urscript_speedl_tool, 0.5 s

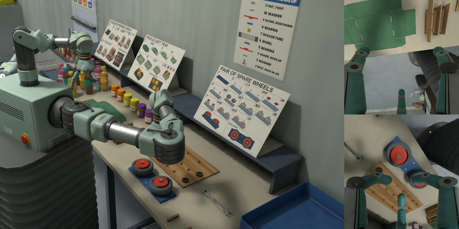R -19 758 1121, 0 100 0, -83 0 56, 46, tips 0 -31 133, 27 16 133, -27 15 133. L -421 674 1600, 0 100 0, 84 0 -54, 142, tips 0 82 147, 71 -41 147, -71 -41 147. Base. Camera 923, 2 46 89, 100 -4 0

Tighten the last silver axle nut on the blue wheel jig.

speedl(in_tool([-0.014, 0.015, -0.025, 0.00, 0.00, 0.00]), a=5) # right
rq_move(173) # right
set_thumb([0.000, 0.000, 0.000]) # right
set_index([0.000, 0.000, 0.000]) # right
set_middle([0.000, 0.000, 0.000]) # right
speedl(in_tool([-0.001, 0.000, 0.000, 0.00, 0.00, 0.00]), a=5) # left
rq_move(0) # left
set_thumb([0.000, 0.000, 0.000]) # left
set_index([0.000, 0.000, 0.000]) # left
set_middle([0.000, 0.000, 0.000]) # left
set_base([0.000, 0.000, 0.000])
